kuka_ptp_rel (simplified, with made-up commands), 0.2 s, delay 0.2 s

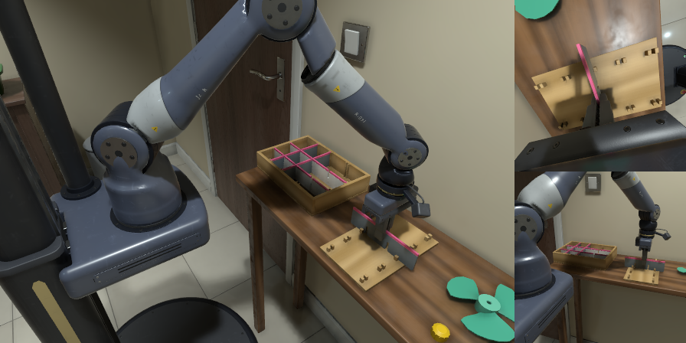R joints 34 56 76 0 48 55, 491 -284 43, 0 0 -100, -100 -2 0, 3. Torso joints 552. Base. Camera -13 -619 590, 41 72 -56, 86 -51 -3

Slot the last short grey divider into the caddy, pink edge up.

PTP_REL {A1 -0.03, A2 -3.00, A3 -0.02, A4 -0.03, A5 3.00, A6 -0.19}
GRIP(0.1)
